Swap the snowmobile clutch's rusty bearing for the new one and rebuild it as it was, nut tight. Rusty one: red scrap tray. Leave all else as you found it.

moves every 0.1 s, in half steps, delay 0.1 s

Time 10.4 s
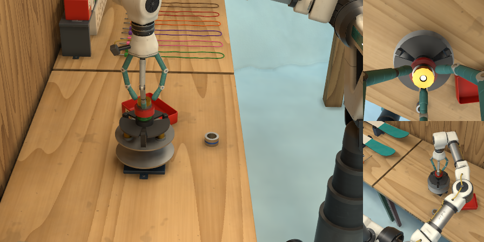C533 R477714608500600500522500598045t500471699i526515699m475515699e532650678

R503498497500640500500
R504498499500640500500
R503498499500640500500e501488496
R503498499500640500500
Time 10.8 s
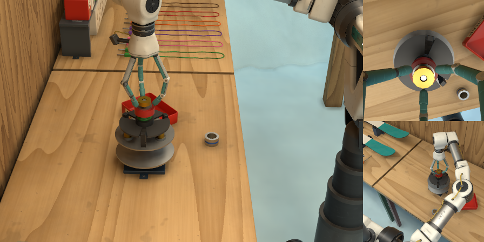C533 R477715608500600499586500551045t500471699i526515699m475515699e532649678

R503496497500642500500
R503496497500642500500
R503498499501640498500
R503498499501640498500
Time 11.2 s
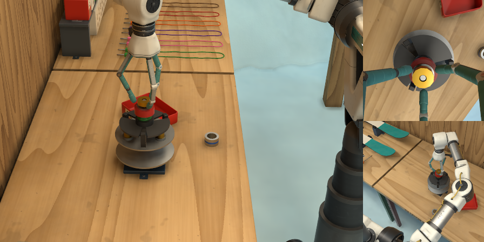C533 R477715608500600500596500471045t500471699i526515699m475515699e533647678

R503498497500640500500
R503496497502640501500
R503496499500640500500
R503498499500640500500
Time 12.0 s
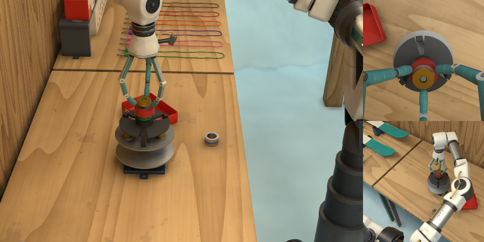C533 R477715608500600500470500405045t500471699i526515699m475515699e533644677

R503498499
hold
hold
hold
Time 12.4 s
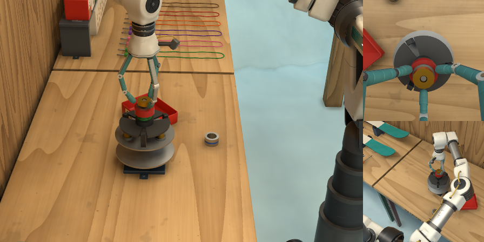C533 R477715608500600500451500413045t500471699i526515699m475515699e533644677

R503498499500494500500t500502500i498499500m502498500
R503498499500486500500t500504500i493496500m504497500
R503498499500466500500t500504500i496498500
R503498497500444500500t500504500i496498500m504498500e501500498
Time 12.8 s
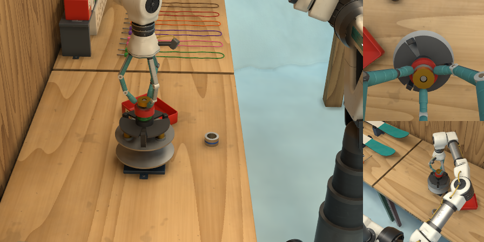C533 R477715608500600500458500409037t500475699i521513699m478512699e533644677

R503498499500414500500t500504500i501500500m504498500
R503496499500388500500t500500501i500499500m501500500
R503496497500370500500t500514496i483489494m518490494
R503498497500364500500t500527489i466480485m535481484
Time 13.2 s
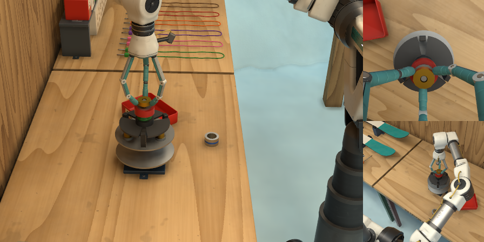C533 R477714608500600500514500401032t500478699i519511699m479510699e533645677

R505498497499362502500t500529488i463478482m540480481
R505496497499360502500i463478482
R505496497500360500500t500532487i458474477m545479477
R506496496502360501500t500534485i456472475m549478474
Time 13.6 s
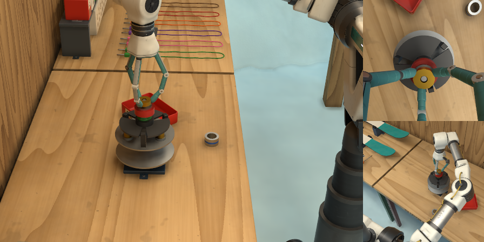C533 R476715608500600499582499442029t500480698i517512698m480507699e533647678

R506496496502360501500i456471475m549479474
R506494496499360502500
R507494498499360502500
R507494498500360500500
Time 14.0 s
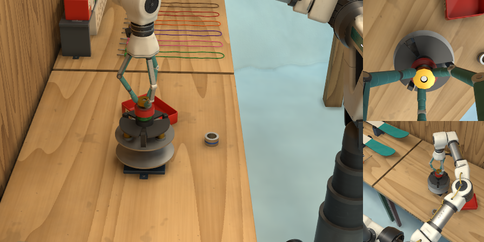C533 R476715608500600500598500520028t500480697i518512698m480508698e532649678

R507494498500360500500i456471475m549480475
R504496499500362500500
R504494499499362502500
R504494499499360502500e499504502
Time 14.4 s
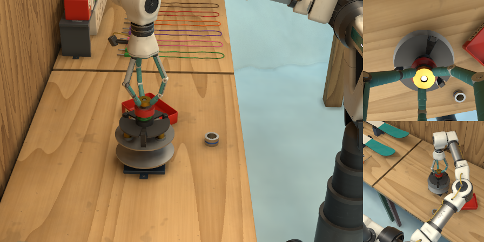C533 R477715608501600500553500585028t500480697i519511698m481508699e532651678

R504496499499360502500
R504496501500360500500t500534486i455471474m549481475
R502496501500362500500t500531488i459473477m546483478
R502496501500360500500t500525491i466477483m538487483
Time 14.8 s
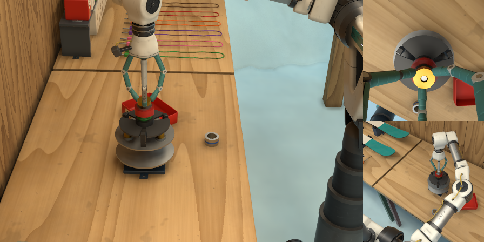C533 R477715608500600500474500597029t500480698i519511698m481509699e532651678

R502496501500360500500t500528489i461475479m542484480
R500496500500360500500t500532487i456473476m546481476
R501496498500362500500t500534486i453472474m547479475
R501496498500362500500i453473474
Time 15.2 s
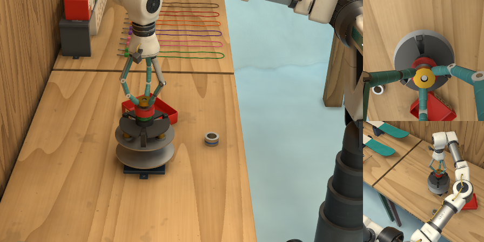C533 R477715608500600500412500547029t500480698i520510698m482509698e531652678

R501496498500362500500
R501496496500364500500
R501496496500378500500
R501496496500400500500
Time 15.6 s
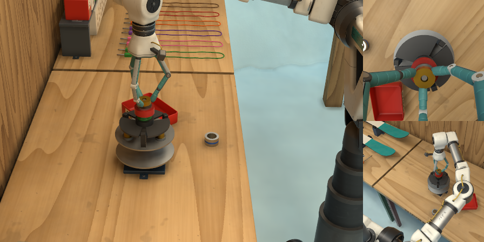C533 R477714608500600500404500472028t500480697i520510698m482509698e531653678

R501496496500436500500
hold
hold
hold
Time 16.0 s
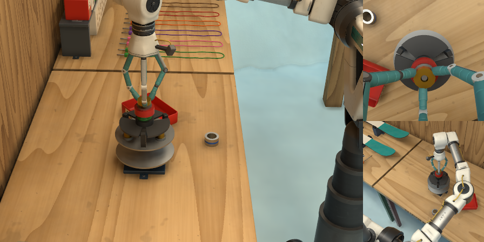C533 R477714608500600500416500446028t500480697i520510698m482509698e531654678

hold
R504496495500504500500t500525491i463479483m537484483
R504496495500510500500t500509498i487493496m513494496
R504496495500526500500t500499500i501500500m499500500
R504496495500546500500t500499500i501501500m499500500
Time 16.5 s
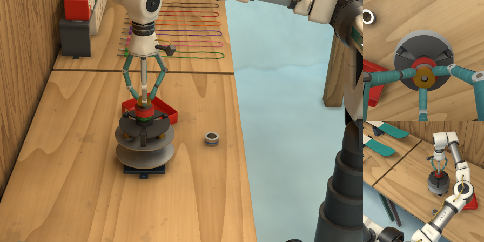C533 R477714608500600500414500449030t500479698i521510699m481510699e531654678

R504496495500580500500t500499500i501501500m499501500e500490494
R503496497500610500500t500499500i501501500m499501500
R503498497501630498500t500498499i502502500m498501500
R501496498500638500500t500498499
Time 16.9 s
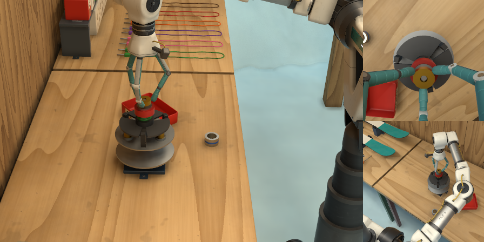C533 R477714608500600500400500494036t500476698i522511699m479512699e531652678

R503498499500640500500t500499500
R503498499500640500500
R503498499500640500500t500499501i501501500m498501500
R503498499500640500500t500497501m497502500
